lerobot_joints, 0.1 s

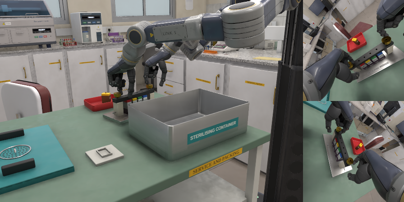R joints 4 47 -68 93 10 -94 66, 480 47 101, 0 0 -100, 100 0 0, 20, tips 15 24 124, 15 72 125, 7 44 74, -10 40 66, -21 39 59. L joints 48 74 -91 76 87 -49 -20, 585 183 101, 0 0 -100, -71 70 0, 19, tips 15 -24 124, 15 -73 126, 7 -43 74, -10 -40 66, -21 -39 59. Torso joints 674. Base. Camera 463 1079 347, 3 -95 -30, -100 -2 -3
{"right_j1.pos": 3.5, "right_j2.pos": 46.9, "right_j3.pos": -68.1, "right_j4.pos": 92.6, "right_j5.pos": 9.8, "right_j6.pos": -94.0, "right_j7.pos": 66.0, "right_grip.pos": 20, "right_thumb_x.pos": 14.8, "right_thumb_y.pos": 23.6, "right_thumb_z.pos": 124.4, "right_index_x.pos": 14.8, "right_index_y.pos": 72.4, "right_index_z.pos": 125.4, "right_middle_x.pos": 6.6, "right_middle_y.pos": 43.8, "right_middle_z.pos": 74.2, "right_ring_x.pos": -10.0, "right_ring_y.pos": 40.1, "right_ring_z.pos": 65.7, "right_little_x.pos": -21.3, "right_little_y.pos": 38.9, "right_little_z.pos": 59.5, "left_j1.pos": 47.8, "left_j2.pos": 73.7, "left_j3.pos": -91.3, "left_j4.pos": 76.2, "left_j5.pos": 86.5, "left_j6.pos": -49.4, "left_j7.pos": -20.3, "left_grip.pos": 20, "left_thumb_x.pos": 14.6, "left_thumb_y.pos": -23.6, "left_thumb_z.pos": 124.2, "left_index_x.pos": 14.7, "left_index_y.pos": -72.8, "left_index_z.pos": 125.6, "left_middle_x.pos": 6.6, "left_middle_y.pos": -42.9, "left_middle_z.pos": 73.9, "left_ring_x.pos": -9.8, "left_ring_y.pos": -40.3, "left_ring_z.pos": 65.8, "left_little_x.pos": -21.2, "left_little_y.pos": -38.8, "left_little_z.pos": 59.4, "t1.pos": 674.4, "forward.pos": 0.0, "left.pos": 0.0, "turn_left.pos": 0.0}

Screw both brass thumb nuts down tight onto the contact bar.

{"right_j1.pos": 2.6, "right_j2.pos": 46.6, "right_j3.pos": -68.7, "right_j4.pos": 93.6, "right_j5.pos": 10.1, "right_j6.pos": -93.7, "right_j7.pos": 65.1, "right_grip.pos": 19, "right_thumb_x.pos": 14.9, "right_thumb_y.pos": 23.4, "right_thumb_z.pos": 124.5, "right_index_x.pos": 15.2, "right_index_y.pos": 70.1, "right_index_z.pos": 125.1, "right_middle_x.pos": 6.6, "right_middle_y.pos": 43.9, "right_middle_z.pos": 74.4, "right_ring_x.pos": -10.1, "right_ring_y.pos": 40.3, "right_ring_z.pos": 65.5, "right_little_x.pos": -21.2, "right_little_y.pos": 39.5, "right_little_z.pos": 58.6, "left_j1.pos": 50.2, "left_j2.pos": 74.3, "left_j3.pos": -92.5, "left_j4.pos": 77.0, "left_j5.pos": 86.2, "left_j6.pos": -48.5, "left_j7.pos": -18.3, "left_grip.pos": 18, "left_thumb_x.pos": 14.7, "left_thumb_y.pos": -22.8, "left_thumb_z.pos": 124.2, "left_index_x.pos": 15.7, "left_index_y.pos": -67.8, "left_index_z.pos": 124.6, "left_middle_x.pos": 6.5, "left_middle_y.pos": -43.0, "left_middle_z.pos": 73.6, "left_ring_x.pos": -9.8, "left_ring_y.pos": -40.2, "left_ring_z.pos": 65.3, "left_little_x.pos": -20.9, "left_little_y.pos": -38.8, "left_little_z.pos": 59.5, "t1.pos": 674.3, "forward.pos": -0.1, "left.pos": 0.0, "turn_left.pos": 0.0}
